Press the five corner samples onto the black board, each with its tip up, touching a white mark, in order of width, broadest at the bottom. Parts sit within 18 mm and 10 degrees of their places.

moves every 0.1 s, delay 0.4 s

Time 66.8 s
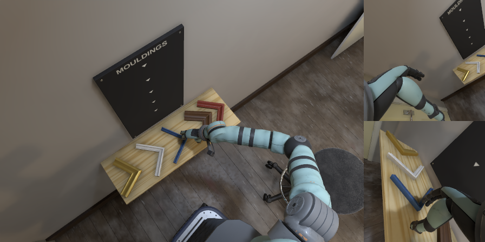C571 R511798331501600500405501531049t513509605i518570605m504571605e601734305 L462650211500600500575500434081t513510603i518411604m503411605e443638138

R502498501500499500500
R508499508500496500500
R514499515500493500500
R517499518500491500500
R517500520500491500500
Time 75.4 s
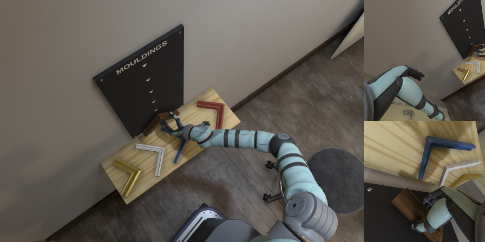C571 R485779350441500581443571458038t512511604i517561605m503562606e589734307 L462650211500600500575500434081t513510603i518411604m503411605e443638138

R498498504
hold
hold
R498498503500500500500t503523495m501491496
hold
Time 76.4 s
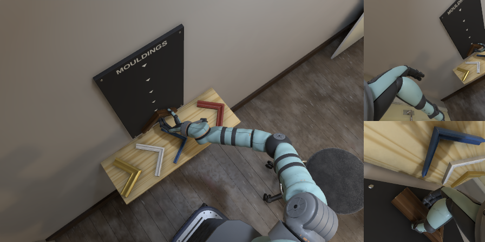C571 R482779354441499580442569458039t512510604i517561605m503562605e585734307 L462650211500600500575500434081t513510603i518411604m503411605e443638138

Rt500498500i500503500m500503500
R502498498t500495500i500508500m500507500
R507498491t500492500i500514500m500513500
R511498485t501496500i500510500m500510500
R510498481497503501500t501500500i500505500m500505500
R506499479493506502500t501503500i500498500m500496500
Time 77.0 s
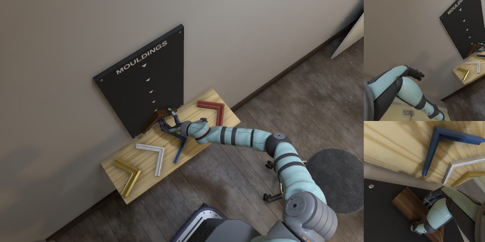C571 R482779354441499580442569458045t512507604i517564605m503565605e585734308 L462650212500600500575500434081t513510603i518411604m503411605e443638138

R501500479489509504500t500506500i500496500
R498500479487511505500
R495500479486512504500t500502500i500501500m500499500
R493500479485512504500t500506500i500497500m500497499
R491501479485512505500t500501500i500499500m500499500
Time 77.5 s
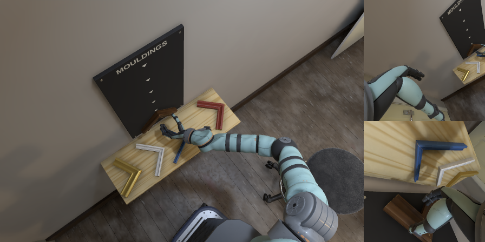C571 R486779345446504584438565456057t513504604i517574606m503573606e590737304 L462650211500600500575500434081t513510603i518411604m503411605e443638138

R490501479486512505500t500504500i500498500m500498500
R489501479486512504500t500499500m500501500
R488501479486512504500
R486501479486512505500t500498500
R485501480485512505500
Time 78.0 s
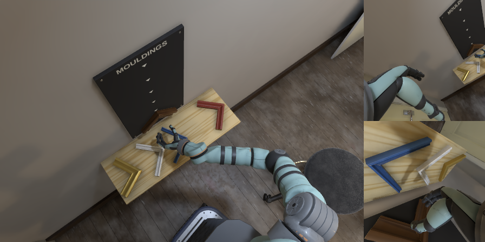C571 R483781334464525590423547457048t513510605i517571606m503569605e587745295 L462650211500600500575500434081t513510603i518411604m503411605e443638138

R485501481485512504500
R485502480486512504500
R485502480486512504500e477505481
R485502481485512505500e479500492
R485502481485512505500e481497499
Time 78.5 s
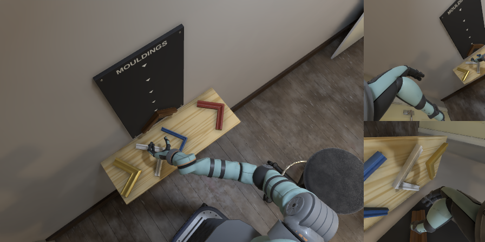C571 R476783323482547586411529466049t513509605i517571606m503570605e576753283 L461650211500600500575500434081t513510603i518411604m503411605e443638138

R485502482486512504500e481495501
R485502482486512504500e481494501
R485502482485512505500e482493502
R485503483485512505500e482492503
R485503484485512504500e482492503
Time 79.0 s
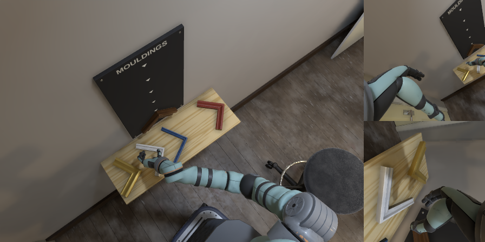C571 R467786312496569572403513482049t513509604i517571606m503570605e564755276 L461650211500600500575500434081t513510603i518411604m503411605e443638138

R486503484485512504500e483491504
R486503484485512505500e484491504
R487503485486512505500e485490505
R488504485486512505500e486491504
R488504487485512505500e487494498
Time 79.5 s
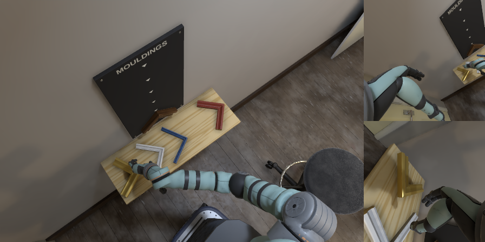C571 R459789302504586551400503503049t513509604i517571606m503570605e554751277 L461650211500600500575500434081t513510603i518411604m503411605e443638138

R489504488485512505500
R490504488486511504500
R491504489487510504500
R492505491489509504500
R494506492491507503500
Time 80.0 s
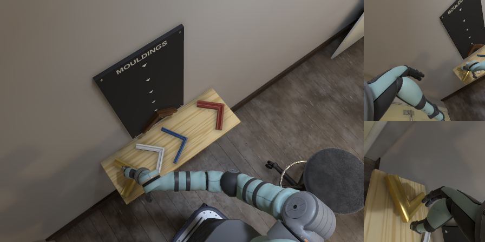C571 R452792294505596527403499523049t513509604i517571606m503570605e546746278 L461650211500600500575500434081t513510603i518411604m503411605e443638138

R496507494494505502500
R498507496496503502500e496496502
R499503498
hold
hold
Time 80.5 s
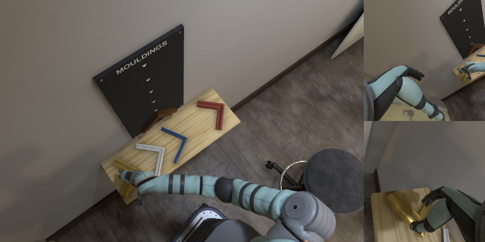C571 R446796287501600503409500542049t513509604i517571606m503570605e541745272 L461650211500600500575500434081t513510603i518411604m503411605e443638138

R502498500500501500500
hold
R501503500500500500500
R501510501
R501514501t500505500i500496500m500495500
R502513500
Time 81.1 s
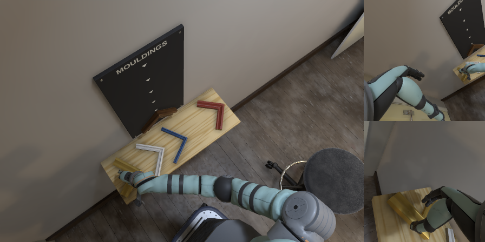C571 R445798287500600500410500544049t513509604i517571606m503570605e540744273 L461650211500600500575500434081t513510603i518411604m503411605e443638138

R502509500t500505500i500496500m500495500
R501505500t500504500i500495500m500495500
R501502500t500504500i500495500m500495500e498498504
Rt500504500i500494500m500495500e499498505
Rt500504500i500494500m500495500
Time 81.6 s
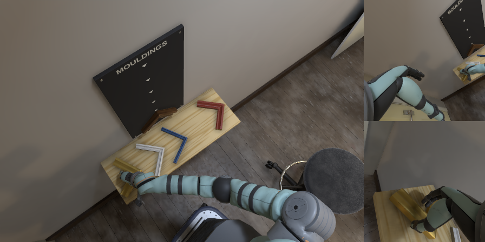C571 R445804287500600500410500544043t513512605i517568606m503567605e538744272 L461650211500600500575500434081t513510603i518411604m503411605e443638138

Rt500499500i500493500m500501500
Rt500507499i500495499m500498499
Rt501516497i500492498m500496499
Rt502523494i500488496m500493498
hold
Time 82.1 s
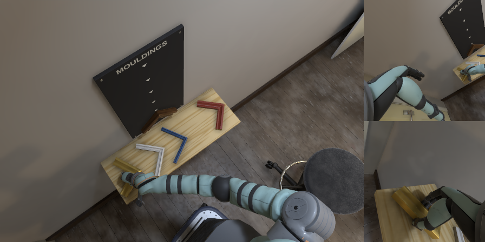C571 R445806287500600500410500544033t513515605i517561606m503561606e538743273 L461650211500600500575500434081t513510603i518411604m503411605e444638138

Rt502522494i500486496m500492498
hold
hold
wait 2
R502498500
hold
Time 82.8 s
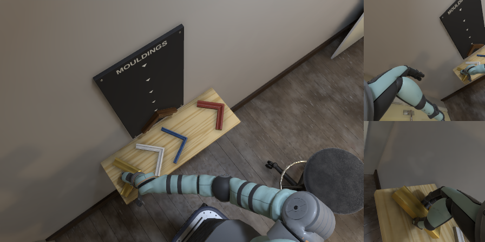C571 R445806287500600500410500544031t513517604i518560605m503560605e538743273 L461650211500600500575500434081t513510603i518411604m503411605e443638138

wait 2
R503492499
R504484498
R506479499503497499500
R507477501507494498500
R508477504511491497500
R510478506513489496500
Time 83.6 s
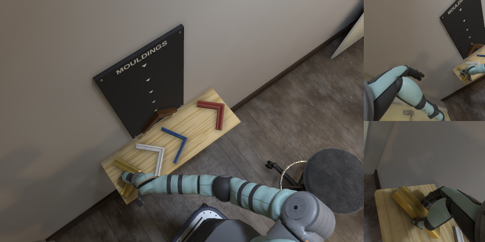C571 R445805287500600500410500544031t513517604i518560605m503560605e539744273 L461650211500600500575500434081t513510603i518411604m503411605e443638138

R512479508514488495500
R513480510515488495500
R513481511515488495500
R514482513514488495500
R514483514514488496500
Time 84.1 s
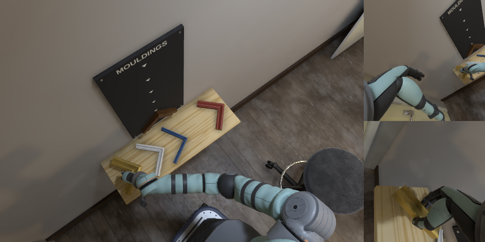C571 R449794288503599513406498534031t513517604i518560605m503560605e544746276 L461650211500600500575500434081t513510603i518411604m503411605e443638138

R515484515514488496500
R516485516514488495500
R516485516514488495500
R516485517515488495500e515491522
R516486517515488496500e516489523
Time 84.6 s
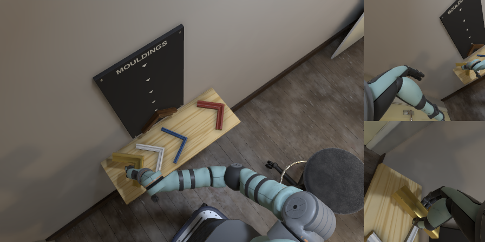C571 R456783296505590543400501509031t513517604i518560605m503560605e550746284 L461650211500600500575500434081t513510603i518411604m503411605e443638138

R517487518514488496500
R517487518514488495500
R517488519514488495500
R517488519514488495500i499485496m501491497
R517488519514488495500
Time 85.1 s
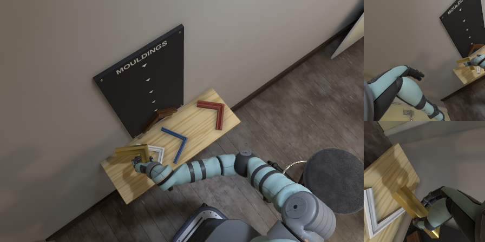C571 R464776306499574567401511487031t513517604i518560605m503560605e559742295 L461650211500600500575500434081t513510603i518411604m503411605e443638138

R516488520514488496500
R516488520515488496500
R516488519515488496500
R515489519514488496500
R514490520514488495500
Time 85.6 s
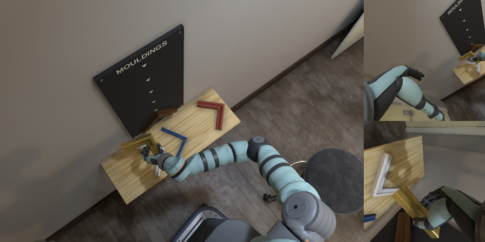C571 R473769317488554583408525470031t513517604i518560605m504560605e569735306 L461650211500600500575500434081t513510603i518411604m503411605e443638138

R514490520514489495500
R513490520515489496500
R512490520515488496500
R511491520514488495500
R509492519514488495500t503521495
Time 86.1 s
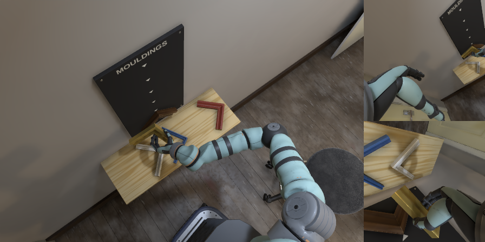C571 R480763328471532590420543459031t513517604i518560605m504560605e580724315 L462650211500600500575500434081t513510603i518411604m503411605e443638138

R507492520513489496500
R505493520511491497500
R502494518509492497500
R499494517506495498500
R496496516504497499500
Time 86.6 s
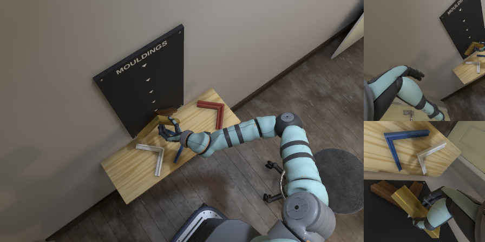C571 R485758338454513588433559456031t513517604i518560605m504560605e588713320 L462650211500600500575500434081t513510603i518411604m503411605e443638138

R497497509
R499497502
hold
hold
hold
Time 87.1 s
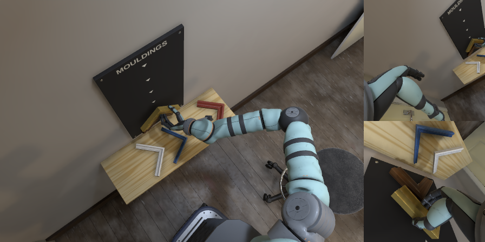C571 R485755348442501581442570458031t514516605i518560605m504560605e589708322 L462650212500600500575500434081t513510603i518411604m503411605e443638138

hold
R500499499
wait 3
R498498503501499500500
R495497507
R494497507
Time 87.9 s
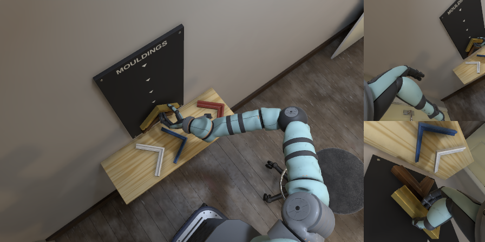C571 R485755350441500581443571458031t514516605i518559605m504560605e589707322 L462650212500600500575500434081t513510603i518411604m503411605e443638138

R496498505
R497499504
R498499503
R498498502501500500500
hold
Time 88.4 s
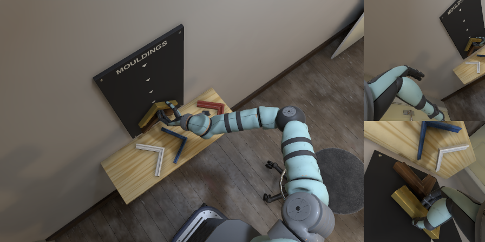C571 R482755353441499581443571459031t514516605i518560605m504560605e587707322 L462650212500600500575500434081t513510603i518411604m503411605e443638138

hold
R499498502t500517496i499490497m500494498
R500498501t500506499i500497499m500498499
Rt500499500i500501500m500501500
R500498500t500499500i500501500m500501500
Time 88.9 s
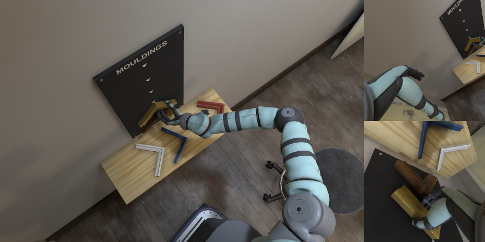C571 R482755353441499580443571459031t514516605i518559605m504559605e586707322 L462650211500600500575500433081t513510603i518411604m503411605e443638138

R501498499t500498500i500502500m500502500
R502498497t500498500i500503500m500503500
R507498491t500495500i500507500m500506500
R512499485499500500500t499495500i500508500m500507500
R514500485496502501500t499497500i500506500
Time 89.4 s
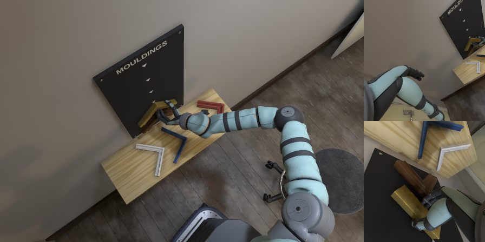C571 R482755353441499580443571459034t514514605i518561605m504561605e586707322 L462650212500600500575500434081t513510603i518411604m503411605e443638138

R515502488493505502500t499502500i499500500m499500500
R516503492489508502500
R517505494486511502500i500498500
R517506497485512502500e508497500
R518507499484511502500
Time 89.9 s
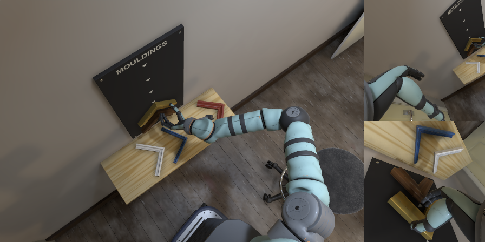C571 R487755348443502582442569457047t513509605i518569605m504568605e590707322 L462650211500600500575500434081t513510603i518411604m503411605e443638138

R518508500484511503500
R519508502484511503500
R520509503484511502500
R520510504485511502500
R519511505485511502500
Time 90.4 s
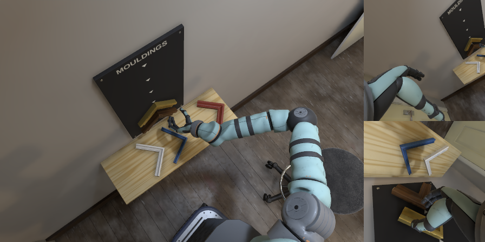C571 R497760347459524588430554453042t513512605i518567605m503566605e596707321 L462650212500600500575500434081t513510603i518411604m503411605e443638138

R520511506484511502500
R521511507484512502500
R520511508484512503500
R520511508485511503500
R520512508485511502500
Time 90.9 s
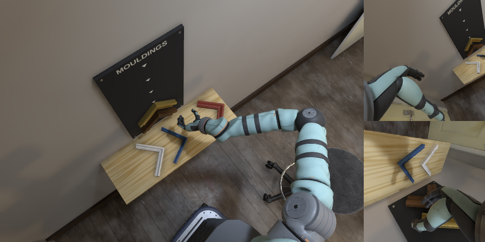C571 R508767349476548584418537456042t513512605i518567605m503566605e602705320 L462650212500600500575500434081t513510603i518411604m503411605e443638138

R521512508484511502500
R520512508484511502500
R520512509485511502500
R519512509485511502500
R519512508484511502500
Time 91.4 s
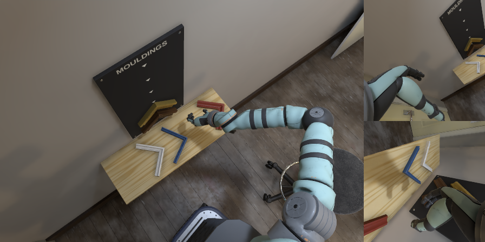C571 R519775353490571570408521466042t513512605i518567605m503566605e606702319 L462650212500600500575500434081t513510603i518411604m503411605e443638138

R519512507484511502500
R516509507487510502500
R513507507490509502500
R512507506490508501500e505513497
R514509506487508502500e515526491
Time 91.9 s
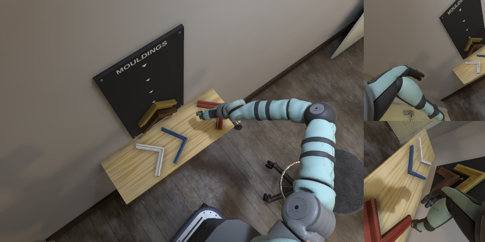C571 R530784358499589546402509482042t513512605i518567605m503566605e605697321 L462650212500600500575500434081t513510603i518411604m503411605e443638138

R516510506485510503500
R516511507485510503500
R514511507486510502500
R512510505488509502500
R510509504491507502500
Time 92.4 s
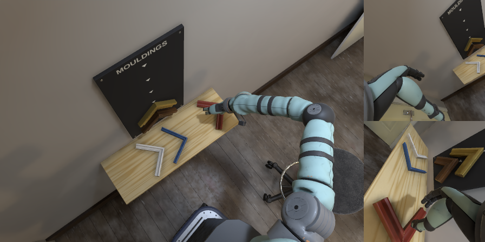C571 R537789361502596528400503496042t513512605i518567605m503566605e605698321 L461650212500600500575500434081t513510603i518411604m503411605e443638138

R507508503494504501500
R505507501497503500500
R503504500499502500500
hold
R501498499500500500500
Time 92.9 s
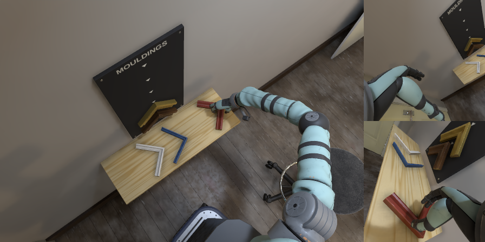C571 R544796364500600502401500513042t513512605i518567605m503566605e606708318 L462650212500600500575500434081t513510603i518411604m503411605e443638139

hold
R500499499
R500505499
R500512499t500502500i500498500m500498500e495517494
R500514499t500505500i500495500m500496500
R501512499m500496500
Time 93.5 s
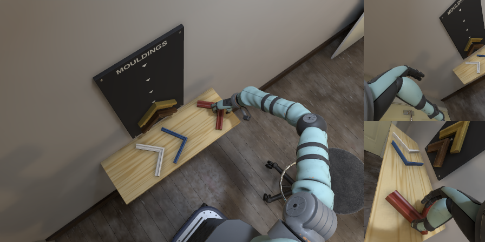C571 R546798364500600500401500515042t513512605i518567605m503566605e605711317 L462650212500600500575500434081t513510603i518411604m503411605e443638138

R500508499t500505500i500495500m500496501
R500503499t500504500i500495500m500496501
Rt500504500i500495500m500495500
Rt500505500i500495500m500494500
Rt500502500i500495500m500494500
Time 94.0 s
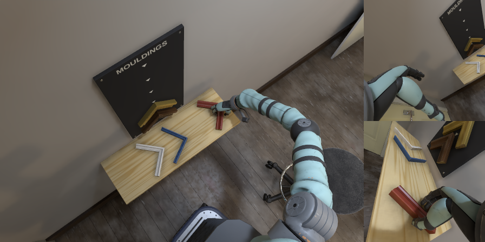C571 R546804364500600500401500515035t513515605i518563605m503563605e602718315 L462650212500600500575500434081t513510603i518411604m503411605e443638138

R500499499t500504499i500498499m500499499
Rt500512497i499494498m501498498
Rt501519494i499491497m501496497
Rt501520494i499489497m500494498
Ri500488497m500493498
hold
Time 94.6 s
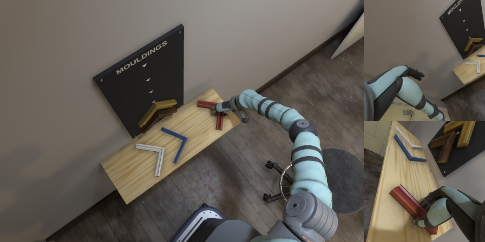C571 R545806364500600500401500515026t513519605i518557605m503557606e601719315 L462650212500600500575500434081t513510603i518411604m503411605e443638138

hold
R502491497t502518495
R502484495
R499479494504497499500
R496476493508494499500
R493475491511492499500
